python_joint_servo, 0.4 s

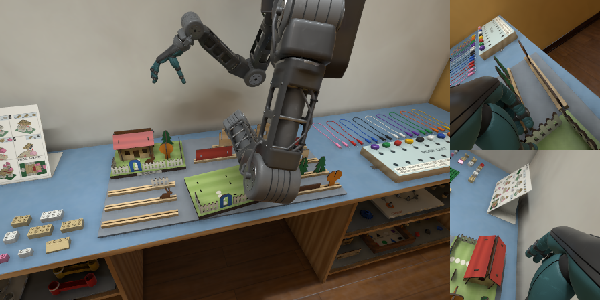R joints 11 19 -22 132 7 -100 30, 459 -160 356, 0 0 -100, 100 0 0, 96, tips 15 -12 123, 21 106 124, 4 106 125, -13 107 122. L joints 8 30 -76 113 51 -87 -86, 74 41 94, 0 7 -100, 95 31 2, 20, tips 15 -29 124, 23 -64 125, 5 -64 125, -10 -40 67. Torso joints 604. Base. Camera 149 807 705, 7 -82 -57, -100 -9 0
right.servo_j([0.200, 0.340, -0.385, 2.298, 0.119, -1.754, 0.517])
right.gripper.move(0.096)
right.move_thumb(0.015, -0.012, 0.123)
right.move_index(0.021, 0.106, 0.124)
right.move_middle(0.004, 0.106, 0.125)
right.move_ring(-0.013, 0.107, 0.122)
left.servo_j([0.145, 0.516, -1.331, 1.969, 0.889, -1.521, -1.508])
left.gripper.move(0.020)
left.move_thumb(0.015, -0.029, 0.124)
left.move_index(0.023, -0.064, 0.125)
left.move_middle(0.005, -0.064, 0.125)
left.move_ring(-0.010, -0.040, 0.067)
torso.move(0.604)
base.move(0.000, 0.000, 0.000)

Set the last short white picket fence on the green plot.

left.servo_j([0.160, 0.575, -1.154, 1.971, 0.999, -1.435, -1.409])
left.move_thumb(0.015, -0.029, 0.125)
left.move_middle(0.006, -0.064, 0.125)
left.move_ring(-0.010, -0.040, 0.066)
